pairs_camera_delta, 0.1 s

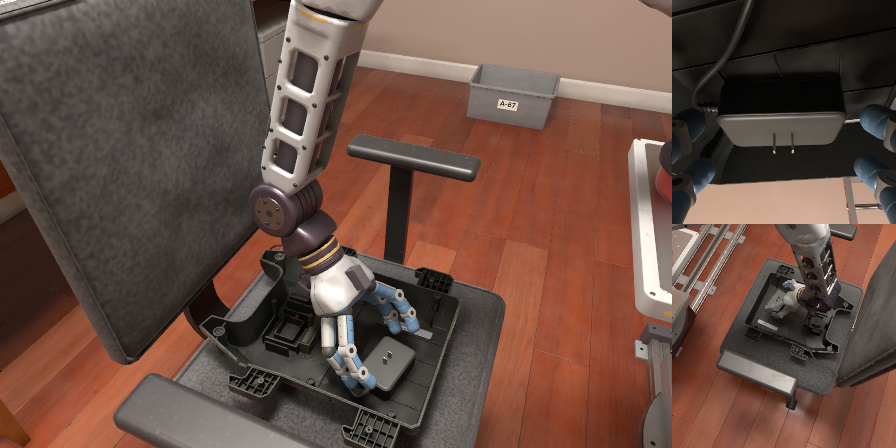R 65 180 691, 52 84 17, 60 -50 63, 98, tips 18 -57 147, 18 56 147, -18 56 147, -18 -56 147. Base. Camera 1085, -1 -79 -61

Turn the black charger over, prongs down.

position x=+5 y=+8 z=+2 rotation rx=+0.0 ry=-0.2 rz=-0.1 grip=+1 thumb thumb_x=+0 thumb_y=+0 thumb_z=+0 index index_x=+0 index_y=+1 index_z=+0 middle middle_x=+0 middle_y=+0 middle_z=+0 ring ring_x=+0 ring_y=-1 ring_z=+0
